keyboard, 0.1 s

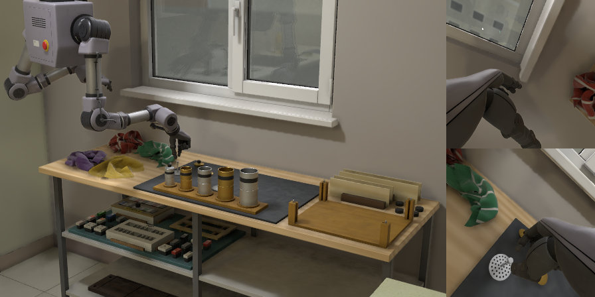R -198 873 2835, 0 100 0, 49 0 87, 11, tips 15 28 124, 22 65 125, 5 43 74, -11 40 66, -27 38 59. L -612 685 3269, -21 81 56, -65 31 -69, 96, tips 15 12 123, 26 -105 124, 5 -106 125, -16 -106 122, -40 -102 103. Base. Camera 970, 0 28 96, 100 -1 0

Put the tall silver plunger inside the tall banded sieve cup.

R> f5 z2
